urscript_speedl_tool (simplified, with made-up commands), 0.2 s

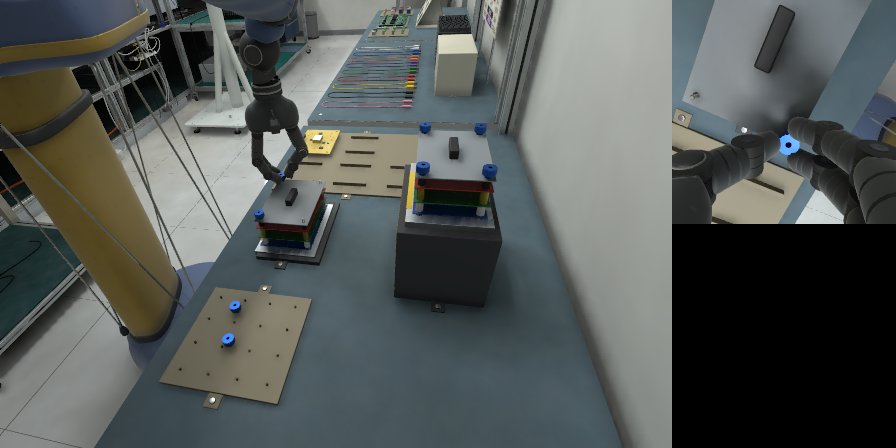R -156 430 747, 0 100 0, -99 0 -17, 6, tips 0 -15 176, 15 13 178, -15 14 178. Base. Camera 538, -4 62 78, 100 7 0

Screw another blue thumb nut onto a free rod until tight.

speedl(in_tool([0.004, 0.000, 0.000, -0.01, -0.01, 1.79]), a=5)
rq_move(255)
set_thumb([0.000, 0.000, 0.000])
set_index([0.000, 0.000, 0.000])
set_middle([0.000, 0.000, 0.000])
set_base([0.000, 0.000, 0.00])
